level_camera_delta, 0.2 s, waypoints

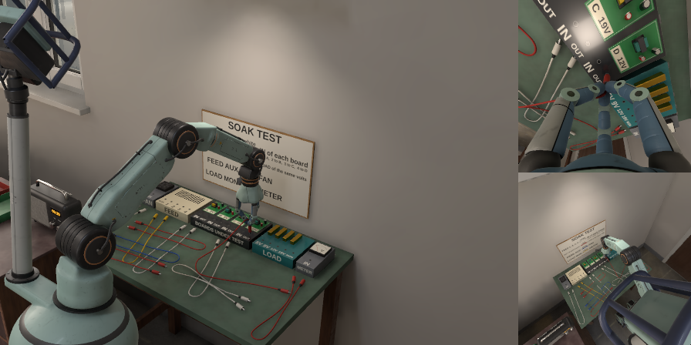R -3 1029 1665, 0 100 1, 100 0 -10, 1, tips 0 -8 146, 9 5 147, -8 4 147. Base. Camera 1131, 1 45 89, 100 -3 0

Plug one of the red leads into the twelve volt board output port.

R499501498500500500499t500502499i496498498m503499499 B500500500
